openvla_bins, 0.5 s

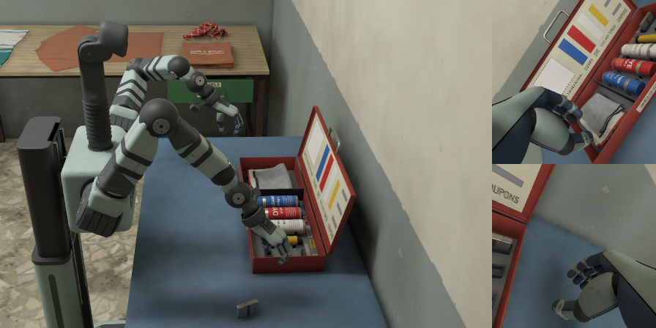R 78 238 1552, 5 80 60, 86 28 -43, 36, tips 12 15 104, 18 64 105, 3 64 105, -11 65 102. L -54 -107 1931, 6 86 51, -99 1 11, 23, tips 13 -21 104, 18 -57 105, 3 -57 105, -11 -57 103. Base. Camera 1132, 3 -86 -52

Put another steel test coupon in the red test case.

99 163 102 118 172 169 115 128 128 128 128 128 128 128 128 128 128 128 128 128 128 128 128 128 128 73 128 128 128 128 128 128 128 128 128 128 128 128 128 128 128
